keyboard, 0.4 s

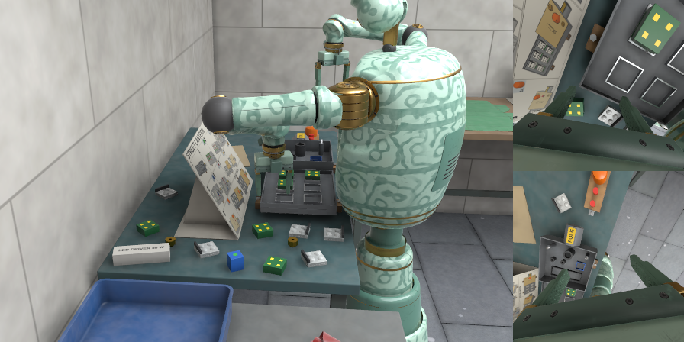R 287 483 2016, -1 100 0, 91 1 42, 110. L 52 694 1495, 0 100 1, 99 0 16, 80. Base. Camera 792, 0 39 92, 100 0 0

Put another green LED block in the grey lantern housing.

L> a25 f22 s74 q8
